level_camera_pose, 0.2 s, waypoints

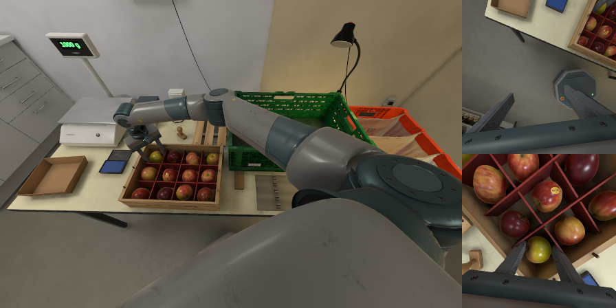R -363 626 424, 0 100 0, -73 0 -68, 67. L -538 334 -28, 0 100 0, 88 0 48, 128. Base. Head -29 55. Camera 682, 0 82 58, 100 0 0
R409656356500600500427500432067 L365583243500600500588500548128 B500500500 E500500

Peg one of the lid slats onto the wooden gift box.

R409655356 E500499
